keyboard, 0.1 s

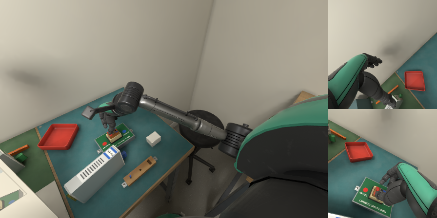R -193 432 321, -18 97 -15, -68 -1 73, 10, tips 15 28 125, 15 63 126, 6 44 73, -10 41 63, -22 39 57. L -426 191 285, 0 100 0, 52 0 -85, 96, tips 15 12 123, 21 -106 124, 4 -106 125, -13 -107 122, -28 -104 102. Base. Camera 526, 2 71 70, 100 -3 0

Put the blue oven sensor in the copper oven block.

R> r20 i1 e3 l1 x3 index 0 -1 0 middle 0 0 1
